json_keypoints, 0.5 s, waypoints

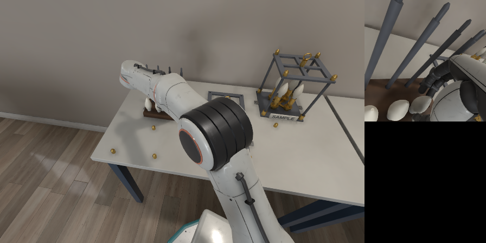R 523 528 908, 5 -2 -100, 92 -40 6, 44, tips 21 34 177, 34 99 178, 9 99 178, -14 57 94, -30 55 85. Base. Head 27 49. Camera 11 194 1487, 58 29 -76, 45 -89 0
{"arm": {"points": [516.9, 531.2, 1027.4, 493.6, 541.1, 905.8, 552.2, 515.6, 909.3], "thumb": [21.5, 34.0, 176.5], "index": [34.1, 99.3, 178.1], "middle": [9.1, 99.2, 177.8], "ring": [-14.1, 56.7, 93.7], "little": [-30.2, 55.4, 84.6]}, "base": [0.0, 0.0, 0.000], "head": [0.464, 0.861]}

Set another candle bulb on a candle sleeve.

{"arm": {"points": [517.0, 531.1, 1025.6, 498.9, 539.2, 904.4, 547.4, 518.2, 907.3], "thumb": [21.5, 39.0, 176.5], "index": [34.1, 92.2, 178.1], "middle": [9.1, 92.8, 177.8], "ring": [-14.2, 56.7, 93.6], "little": [-29.7, 55.4, 84.5]}}
